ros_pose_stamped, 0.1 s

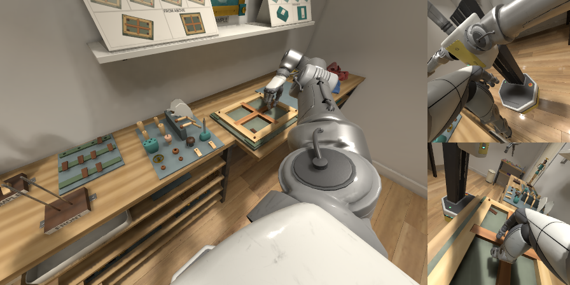R 453 -720 83, -17 2 -99, 10 100 0, 13, tips 15 30 134, 17 72 136, 7 47 80, -11 43 71. L 306 360 219, 0 0 -100, 71 71 0, 104, tips 9 10 133, 25 -112 135, 6 -113 135, -11 -113 131. Base. Head -38 46. Camera 117 -51 500, 54 -43 -72, -62 -78 0
right_pose: {position: {x: 0.4533, y: -0.7200, z: 0.0829}, orientation: {x: -0.050, y: -0.995, z: -0.004, w: 0.086}}
right_gripper: {position: 0.0128}
right_thumb: {thumb_x: 0.0152, thumb_y: 0.0302, thumb_z: 0.1340}
right_index: {index_x: 0.0165, index_y: 0.0717, index_z: 0.1357}
right_middle: {middle_x: 0.0070, middle_y: 0.0469, middle_z: 0.0797}
right_ring: {ring_x: -0.0111, ring_y: 0.0430, ring_z: 0.0712}
left_pose: {position: {x: 0.3059, y: 0.3603, z: 0.2187}, orientation: {x: 0.384, y: 0.923, z: 0.002, w: 0.000}}
left_gripper: {position: 0.1037}
left_thumb: {thumb_x: 0.0088, thumb_y: 0.0100, thumb_z: 0.1331}
left_index: {index_x: 0.0249, index_y: -0.1124, index_z: 0.1349}
left_middle: {middle_x: 0.0065, middle_y: -0.1126, middle_z: 0.1353}
left_ring: {ring_x: -0.0113, ring_y: -0.1132, ring_z: 0.1313}
base: {forward: 0.0000, left: 0.0000, turn_left: 0.000}
head: {pan: -0.668, tilt: 0.800}

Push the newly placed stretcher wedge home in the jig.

right_pose: {position: {x: 0.4534, y: -0.7203, z: 0.0826}, orientation: {x: -0.050, y: -0.995, z: -0.003, w: 0.086}}
right_gripper: {position: 0.0134}
right_thumb: {thumb_x: 0.0153, thumb_y: 0.0300, thumb_z: 0.1341}
right_index: {index_x: 0.0163, index_y: 0.0715, index_z: 0.1356}
right_middle: {middle_x: 0.0069, middle_y: 0.0470, middle_z: 0.0799}
right_ring: {ring_x: -0.0111, ring_y: 0.0430, ring_z: 0.0713}
left_pose: {position: {x: 0.3060, y: 0.3599, z: 0.2187}, orientation: {x: 0.384, y: 0.923, z: 0.001, w: 0.001}}
base: {forward: 0.0000, left: -0.0001, turn_left: 0.000}
